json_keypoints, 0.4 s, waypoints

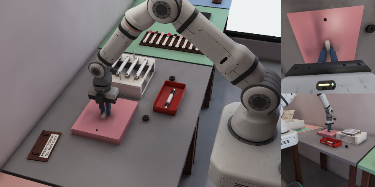R 620 -13 50, 0 0 -100, -100 -2 0, 13. Base. Camera 119 924 992, 27 -73 -63, -94 -33 -2
{"arm": {"points": [620.5, -13.0, 169.5, 636.8, -12.9, 49.5, 603.3, -13.5, 49.6]}, "base": [0.0, 0.0, 0.000]}

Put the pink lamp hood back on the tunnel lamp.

{"arm": {"points": [622.2, -46.1, 266.8, 631.7, -46.1, 146.8, 611.7, -46.4, 146.9]}, "base": [0.1, 0.0, 0.000]}
